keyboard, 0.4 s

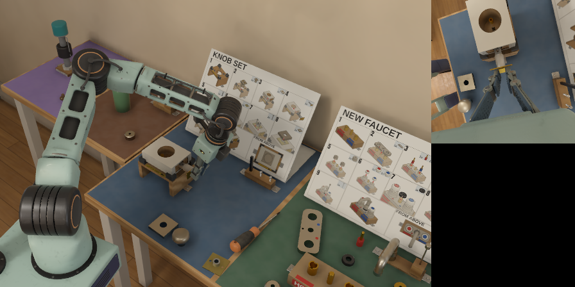R -40 1057 1067, -27 94 21, 62 1 79, 15. Base. Camera 1963, 1 66 75, 100 -1 0

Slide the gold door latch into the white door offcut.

> d1 f2 w2 x15
